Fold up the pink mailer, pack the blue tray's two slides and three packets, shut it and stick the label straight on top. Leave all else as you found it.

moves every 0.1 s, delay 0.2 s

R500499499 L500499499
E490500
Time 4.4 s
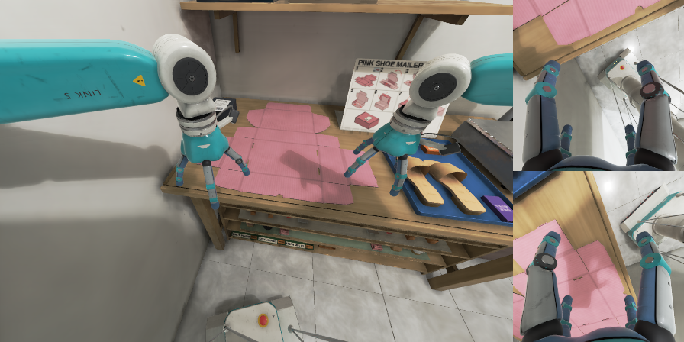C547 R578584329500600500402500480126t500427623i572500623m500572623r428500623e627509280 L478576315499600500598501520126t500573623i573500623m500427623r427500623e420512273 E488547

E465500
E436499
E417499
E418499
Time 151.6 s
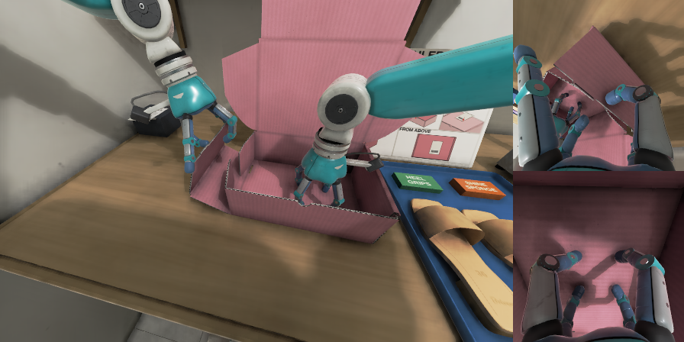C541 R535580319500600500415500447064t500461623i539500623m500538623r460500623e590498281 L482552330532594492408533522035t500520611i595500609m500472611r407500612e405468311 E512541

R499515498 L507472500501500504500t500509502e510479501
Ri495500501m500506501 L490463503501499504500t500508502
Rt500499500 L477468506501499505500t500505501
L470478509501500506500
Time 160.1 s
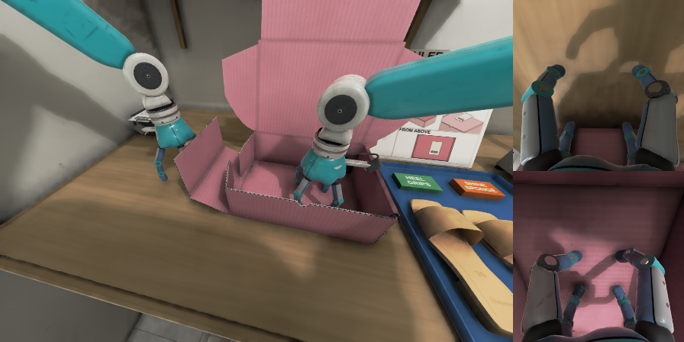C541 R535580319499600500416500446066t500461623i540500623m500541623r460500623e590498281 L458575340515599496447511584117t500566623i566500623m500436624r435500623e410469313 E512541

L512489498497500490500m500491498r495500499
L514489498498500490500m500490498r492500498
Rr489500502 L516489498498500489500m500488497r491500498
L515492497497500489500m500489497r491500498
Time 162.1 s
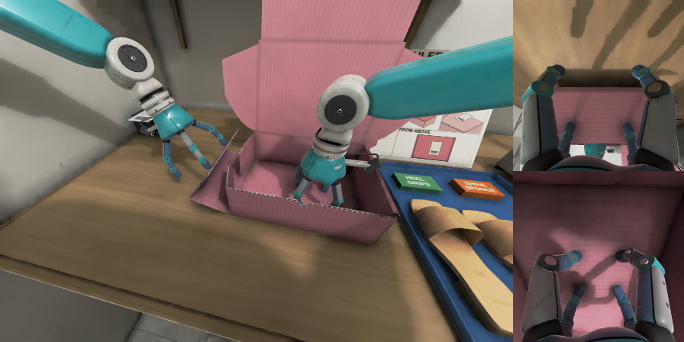C541 R535580319500600500416500446066t500461623i540500623m500540623r460500623e590498281 L467567338544589490454532583117t500566623i566500623m500436624r434500623e398475308 E512541

L511506500493499467500e492565475
L512505499495500478500m500499499e501548482
L511503498m500499499e503524490
Rm500495500 L512501498500499498500
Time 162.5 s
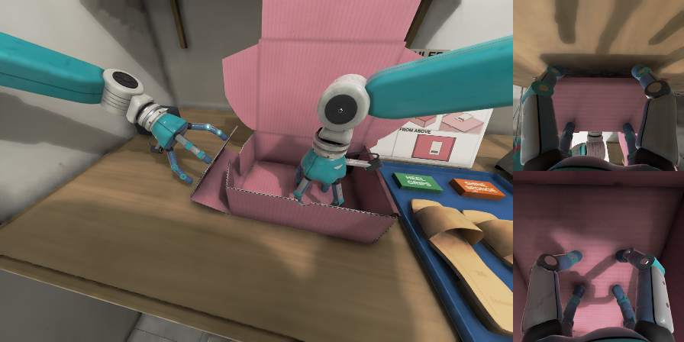C541 R535580319500600500416500446065t500461623i540500623m500539623r460500623e590498281 L471567337578560482474557578118t500566623i566500623m500435624r434500623e391498299 E512541

L511501498500499499500m500499500
L507501499m500499500
Rm500496500
hold
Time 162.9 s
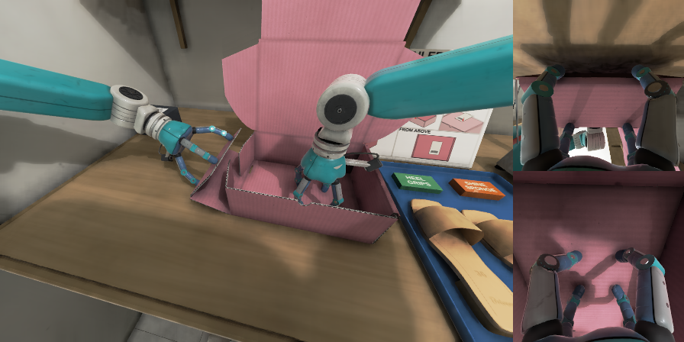C541 R535580319500600500416500446064t500461623i540500623m500539623r460500623e590498281 L476568336583553481479560577118t500566623i566500623m500434623r434500623e393505297 E512541

hold
L502498500500500501500t500495501i492500502m500508502r508500502e500502499
Rm500497500 L503496500500500502500t500481502i472500502m500528502r528500502e499501499
L505494500500500502500t500466500i451500496m500549496r549500496
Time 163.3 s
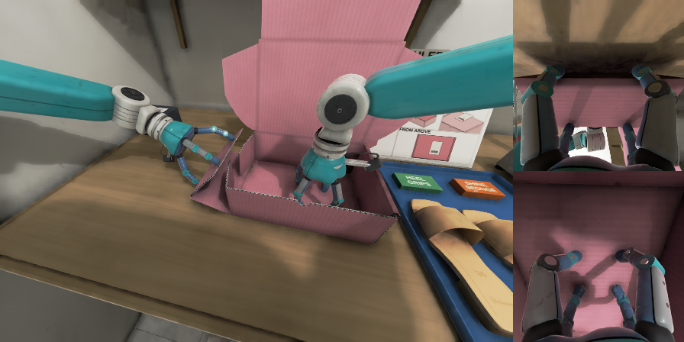C541 R535580319500600500416500446064t500461623i540500623m500539623r460500623e590498281 L476568336583553481479560577119t500566623i566500623m500434623r434500623e393505297 E512541

L506493500501500503500t500458495i440500486m500558486r558500486
L507492500501500504500t500475496i459500489m500538489r538500489
L508491500501500504500t500518500i520500499m500474501r474500501
Rm500498500 L511491499501500505500t500538501i540500499m500448503r448500503
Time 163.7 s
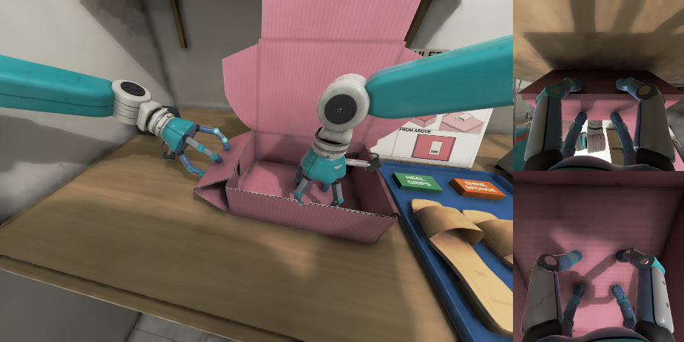C541 R535580319500600500416500446064t500461623i540500623m500539623r460500623e590498281 L478566335581556481477559578047t500534623i532500624m500474622r474500622e392504297 E512541

L510492499501500506500t500535500i547500497m500439499r439500499
Lt500515498i537500492m500453490
Lt500501499i514500496m500472489r493500498
L500500501t500497500i495500501m500494497r508500502
